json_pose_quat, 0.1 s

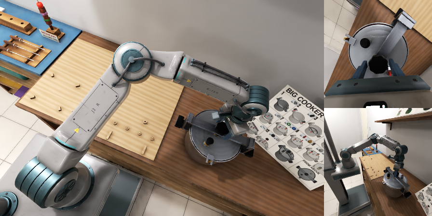R 444 -446 995, 0 0 -100, 80 60 0, 64. Base. Camera 100 -247 1626, 46 7 -88, 36 -93 11
{"arm": {"position": [0.444, -0.446, 0.995], "rotation": [0.000, 0.449, 0.894, -0.001], "gripper": 0.064}, "base": [0.000, 0.000, 0.000]}

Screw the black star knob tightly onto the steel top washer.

{"arm": {"position": [0.444, -0.445, 1.012]}}
